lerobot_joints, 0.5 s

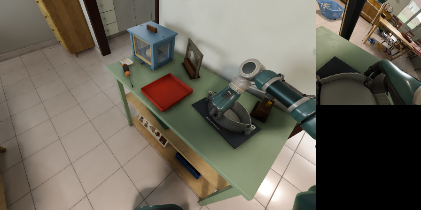R joints 54 62 -56 85 108 -95 -97, 463 -304 48, 1 -4 -100, -44 90 -5, 0, tips 15 41 124, 27 52 125, 2 53 124, -10 43 56, -22 42 51. Torso joints 627. Base. Camera 128 -9 563, 63 -5 -77, -8 -100 0
{"j1.pos": 54.1, "j2.pos": 62.2, "j3.pos": -55.8, "j4.pos": 84.7, "j5.pos": 107.9, "j6.pos": -95.1, "j7.pos": -96.6, "grip.pos": 0, "thumb_x.pos": 15.1, "thumb_y.pos": 40.7, "thumb_z.pos": 124.0, "index_x.pos": 27.1, "index_y.pos": 51.8, "index_z.pos": 124.8, "middle_x.pos": 2.4, "middle_y.pos": 52.5, "middle_z.pos": 124.4, "ring_x.pos": -10.4, "ring_y.pos": 42.7, "ring_z.pos": 56.1, "little_x.pos": -22.1, "little_y.pos": 42.0, "little_z.pos": 51.1, "t1.pos": 626.6, "forward.pos": 0.0, "left.pos": 0.0, "turn_left.pos": 0.0}

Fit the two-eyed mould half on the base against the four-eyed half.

{"j1.pos": 54.1, "j2.pos": 62.2, "j3.pos": -55.8, "j4.pos": 84.5, "j5.pos": 107.8, "j6.pos": -95.3, "j7.pos": -97.0, "grip.pos": 0, "thumb_x.pos": 16.2, "thumb_y.pos": 71.8, "thumb_z.pos": 108.0, "index_x.pos": 19.3, "index_y.pos": 37.1, "index_z.pos": 118.0, "middle_x.pos": 5.0, "middle_y.pos": 38.7, "middle_z.pos": 116.5, "ring_x.pos": -10.6, "ring_y.pos": 42.8, "ring_z.pos": 55.8, "little_x.pos": -21.4, "little_y.pos": 41.3, "little_z.pos": 50.7, "t1.pos": 626.6, "forward.pos": 0.1, "left.pos": -0.1, "turn_left.pos": 0.0}
